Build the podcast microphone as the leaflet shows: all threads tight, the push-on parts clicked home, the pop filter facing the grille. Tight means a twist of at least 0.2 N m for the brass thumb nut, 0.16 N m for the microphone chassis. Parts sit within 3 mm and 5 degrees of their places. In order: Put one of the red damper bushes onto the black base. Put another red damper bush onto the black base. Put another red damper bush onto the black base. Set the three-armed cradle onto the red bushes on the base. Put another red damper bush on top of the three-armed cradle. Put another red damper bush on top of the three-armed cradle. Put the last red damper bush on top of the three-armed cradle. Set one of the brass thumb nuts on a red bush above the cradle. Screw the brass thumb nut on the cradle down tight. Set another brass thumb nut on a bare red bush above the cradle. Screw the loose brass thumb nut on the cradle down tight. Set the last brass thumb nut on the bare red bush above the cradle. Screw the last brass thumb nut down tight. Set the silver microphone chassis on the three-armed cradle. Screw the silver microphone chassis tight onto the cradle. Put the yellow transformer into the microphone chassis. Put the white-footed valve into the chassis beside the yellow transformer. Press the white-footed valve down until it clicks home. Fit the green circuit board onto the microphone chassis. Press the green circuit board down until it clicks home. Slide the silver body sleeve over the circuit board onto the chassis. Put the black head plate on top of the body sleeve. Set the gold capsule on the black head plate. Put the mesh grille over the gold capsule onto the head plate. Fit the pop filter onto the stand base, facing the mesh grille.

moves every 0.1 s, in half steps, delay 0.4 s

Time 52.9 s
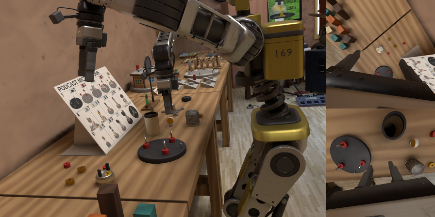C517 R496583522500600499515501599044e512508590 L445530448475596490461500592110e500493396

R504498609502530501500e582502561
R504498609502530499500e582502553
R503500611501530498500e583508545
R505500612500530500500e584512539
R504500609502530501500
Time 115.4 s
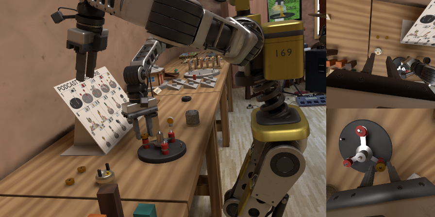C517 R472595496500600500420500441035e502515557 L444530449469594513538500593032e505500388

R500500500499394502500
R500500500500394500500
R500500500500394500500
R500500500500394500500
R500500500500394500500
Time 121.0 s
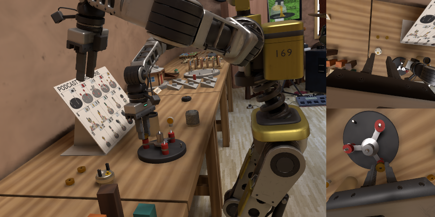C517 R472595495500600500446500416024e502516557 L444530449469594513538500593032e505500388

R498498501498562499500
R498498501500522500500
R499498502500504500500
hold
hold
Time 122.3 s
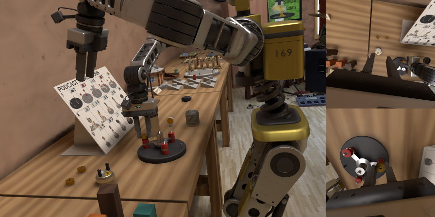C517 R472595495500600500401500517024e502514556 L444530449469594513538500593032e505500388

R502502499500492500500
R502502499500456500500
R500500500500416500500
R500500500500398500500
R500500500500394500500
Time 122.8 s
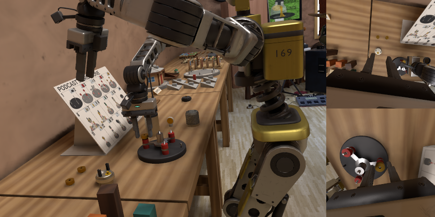C517 R472595496500600500401500517035e502513556 L444530449469594513538500593032e505500388

R500500500500394500500
R500500500500394500500
R500500500500394500500
R500500500499394502500
R500500500499394502500
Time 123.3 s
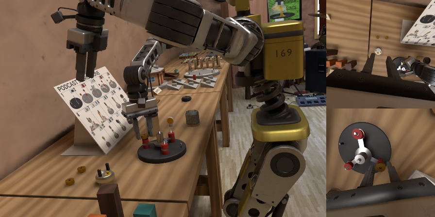C517 R472595495500600500414500449035e502516557 L444530449469594513538500593032e505500388

R500500500500394500500
R500500500500394500500
R500500500500394500500
R500500500500392500500
R500500500500394500500
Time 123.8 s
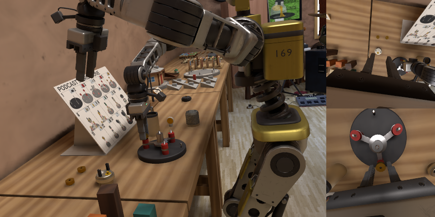C517 R472595495500600500494500400035e501518558 L444530449469594513538500593032e505500388

R500500500500394500500e501498502
R500500500500394500500
R500500500500394500500
R500500500500394500500
R500500500500394500500
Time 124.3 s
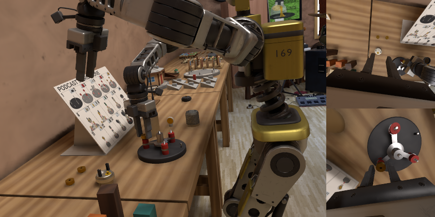C517 R472595495500600500580500440035e501520558 L444530449469594513538500593032e505500388

R500500500500394500500
R500500500498394499500
R500500500498394499500
R500500500499394502500
R500500500499392502500
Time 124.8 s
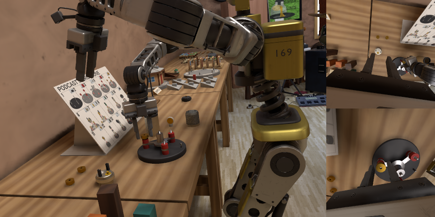C517 R472595495500600500594500533035e501521558 L444530449469594513538500593032e505500388

R500500500500392500500
R500500500500394500500
R500500500500394500500
R500500500500402500500
R500500500500438500500
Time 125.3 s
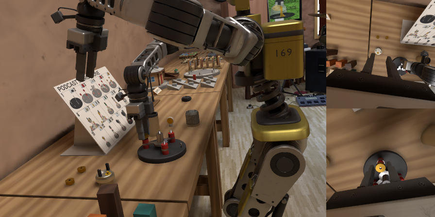C517 R472595495500600499525501597035e501522559 L444530449469594513538500593032e505500388

R500500500500476500500
hold
hold
R500500500500502500482
hold
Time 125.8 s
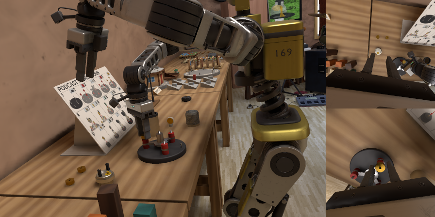C517 R472595496501600500443501582035e502523559 L444530449469594513538500593032e505500388

hold
hold
R498500499502506501500
R498500499502544501500
R498500501500584500490
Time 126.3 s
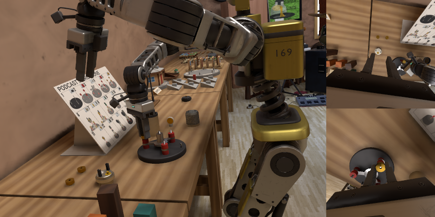C517 R472595495501600499442501581024e502523559 L444530449469594513538500593032e505500388

R498500501500602500500
R498500501500606500500e499490498
R498500501500608500500
R498500501502608501500
R498500501502608501500
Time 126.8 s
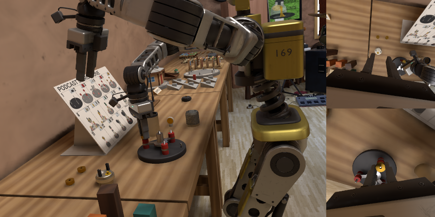C517 R472595495501600500469501595024e502523559 L444530449469594513538500593032e505500388

R498500501500608500500
R498500501500608500500
R498500501500608500500
R498500501501608498500
R499500502501608498500
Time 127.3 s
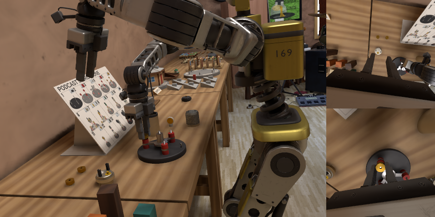C517 R472595495500600499562500579024e501522559 L444530449469594513538500593032e505500388

R499500502501608498500
R499500502501606498500
R499498502501606498500
R499498502501608498500
R499498502501608498500
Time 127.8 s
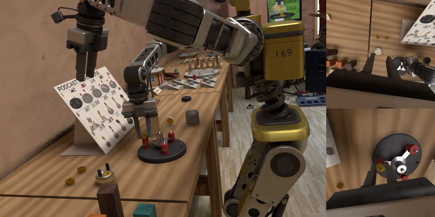C517 R472595495500600499600500492024e501521559 L444530449469594513538500593032e505500389

R499498502501608498500e500486494
R499498502500608500500
R499498502500608500500
R499498502500608500500
R500498500500608500500
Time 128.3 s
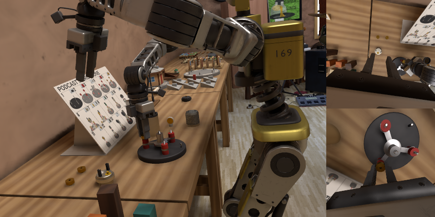C517 R472595495500600500549500413024e501520558 L444530449469594513538500593032e505500388

R500498500500608500500
R500498500501606498500
R500498500501606498500
R500498500500606500500
R500498500500606500500
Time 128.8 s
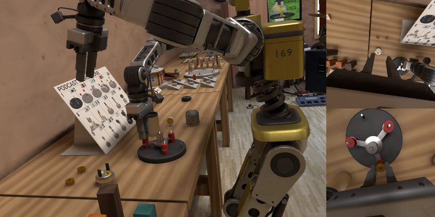C517 R472595495500600500454500411024e501517557 L444530449469594513538500593032e505500388

R500498500500600500500
R498498499500564500500
hold
hold
R498498499500500500500
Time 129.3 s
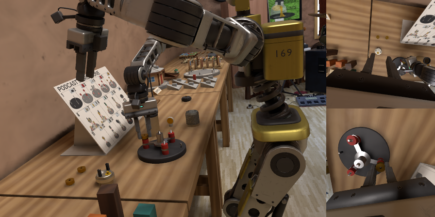C517 R472595495500600500401500488024e502514556 L444530449469594513538500593032e505500388

hold
R498498499500500500511
hold
hold
hold
R502500501500492500500
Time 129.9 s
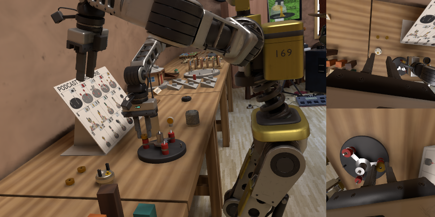C517 R472595495500600500401500517024e502514556 L444530449469594513538500593032e505500388

R502500501500456500500
R500500500500416500500
R500502500500398500500
R500500500500394500500
R499500502500394500500
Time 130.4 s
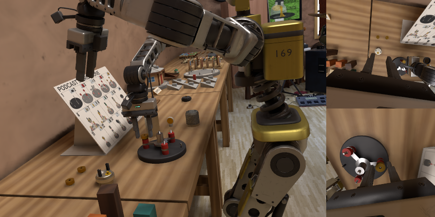C517 R472595495500600500401500511035e502513556 L444530449469594513538500593032e505500388

R500500500500394500500
R500500500500394500500
R500500500500394500500
R500500500500394500500
R500500500500394500500
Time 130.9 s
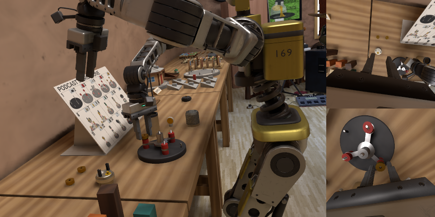C517 R472595496500600500432500426035e502516557 L444530449469594513538500593032e505500388

R500500500499394502500
R500500500499394502500
R500500500500394500500
R500500500500394500500
R500500500500394500500
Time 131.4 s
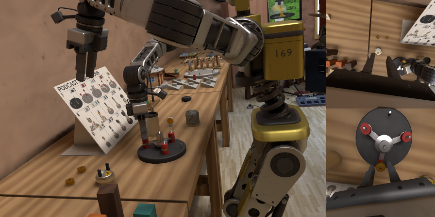C517 R472595495501600500514500401035e501519558 L444530449469594513538500593032e505500388

R500500500500392500500
R500500500500394500500
R500500500500394500500
R500500500500394500500
R500500500500394500500
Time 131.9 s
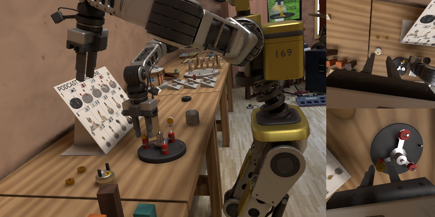C517 R472595495500600500594500466035e501520558 L444530449469594513538500593032e505500388

R500500500500394500500
R500500500500394500500
R500500500500394500500
R500500500500394500500e500496500
R500500500500394500500
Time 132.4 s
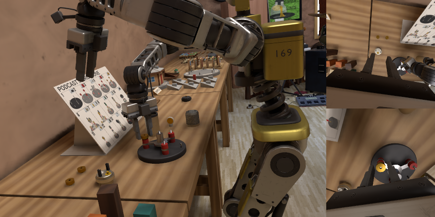C517 R472595495500600500581500559035e501522559 L444530449469594513538500593032e505500388

R500500500500394500500
R500500500500394500500
R500500500500400500500
R500500500500436500500
hold
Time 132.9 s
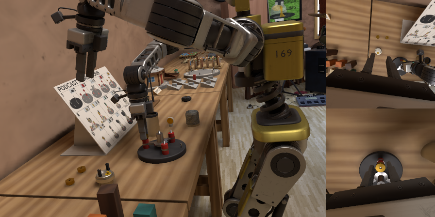C517 R472595495500600500496500600035e501522559 L444530449469594513538500593032e505501389

hold
R500500500500500500500
R501500498500500500482
hold
R500500500
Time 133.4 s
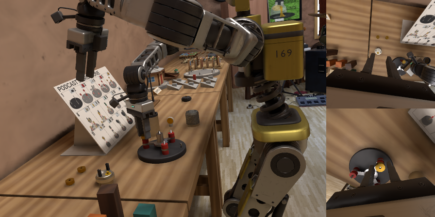C517 R472595496500600500442500581035e501523559 L444530449469594513538500593032e505501389

hold
R499500502500524500500
R499500502500564500500
R499500502500594500490
R500500500500604500500
R500500500500606500500
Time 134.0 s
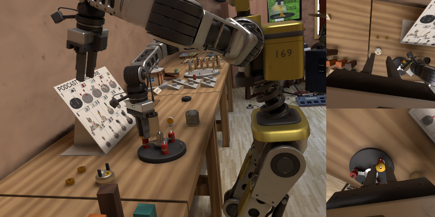C517 R472595495500600500442500581024e501523559 L444530449469594513538500593032e505501389

R500500500500606500500
R500500500500604500500
R500500500500604500500
R500500500500606500500e499490498
R500500500501606498500
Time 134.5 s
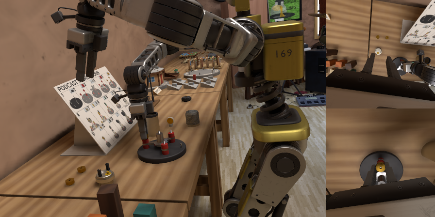C517 R472595495500600500517500599024e501523559 L444530449469594513538500593032e505501389

R500500500501604498500
R500500500500604500500
R500500500500606500500
R500500500500606500500
R498500499500606500500
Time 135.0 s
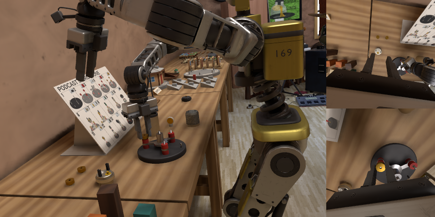C517 R472595495500600500591500541024e501521559 L444530449469594513538500593032e505500388

R498500499500606500500
R498500499500606500500
R498500499500604500500
R498500499498606499500e501486498
R498500501498606499500
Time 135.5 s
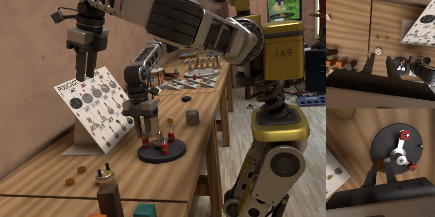C517 R472595495500600500586500448024e501520558 L444530449469594513538500593032e505500388

R499500502500584500500
R499500502500546500500
R500500500
hold
hold
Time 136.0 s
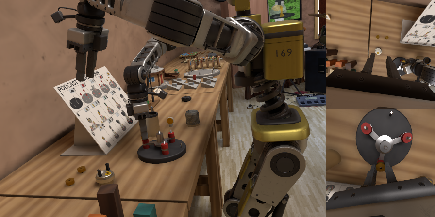C517 R472595495500600499508499400024e501518558 L444530449469594513538500593032e505500388

R500500500500504500512 L489524509497490495515
R499496502 L477548521496478491500
R499474502501500498500 L467568528495470488500
R502448507501494498500 L464578531497468489500e456490543
R506434529500482500500 L463584533498468487500
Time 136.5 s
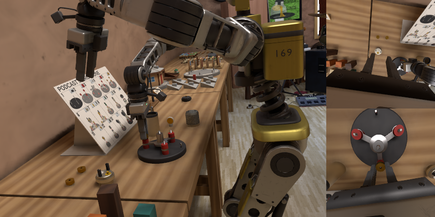C517 R472595495500600499489499401025e501517558 L444530449469594513538500593032e505500388

R509430557500472500500 L465584534498466487500
R510436574501466498500 L465586536500466487500
R512442581501464498500 L465586536501466488500
R515448586501462498500 L465586536502466486500
R514452589501462498500 L465586536502466486500
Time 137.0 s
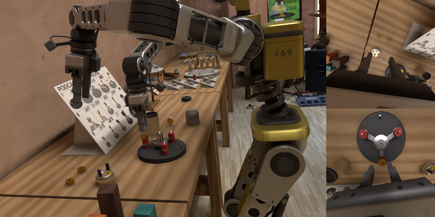C517 R472586498500600500494500400037e502512561 L436548456477597503513500599047e494498399

R513456591501464498500 L464588537501468488500e461534570
R514456589501464498500 L465590534503468488500
R515456592501464498500 L471592529505470489500
R515456592502464499500 L477594522505476491500
R515456592502464499500 L487580515504486495500
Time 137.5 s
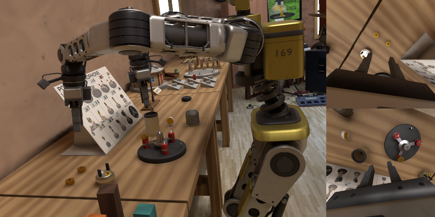C517 R475571517501600500524500403037e509504583 L427569464489599498484500599047e481505415

R513456591502464499500 L496560507502494499500
R514456594501464498500 L498532499
R514456594501462498500
R514456594502462499500 L500500500
R512454593502464499500e553492534
